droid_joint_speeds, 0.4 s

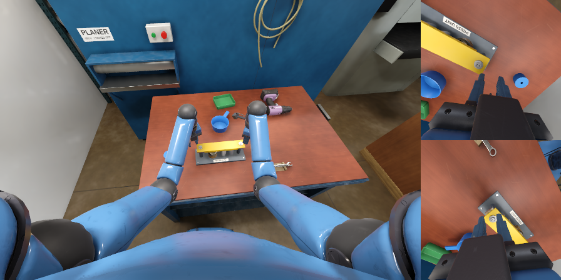R joints -2 26 89 0 -114 117, 581 -195 164, 2 0 -100, -91 41 -2, 26. L joints -14 26 89 0 -114 -141, 563 94 161, 1 0 -100, -42 91 0, 29. Torso joints 830. Base. Head 0 55. Camera 102 0 845, 57 0 -82, 0 -100 0

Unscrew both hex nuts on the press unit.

[0.00, 0.00, 0.00, 0.00, 0.00, 0.00, 0.72, -0.16, 0.08, -0.13, 0.02, 0.03, -0.53, 0.72, 0.000, 0.000, 0.000, 0.000, 0.00, 0.00]
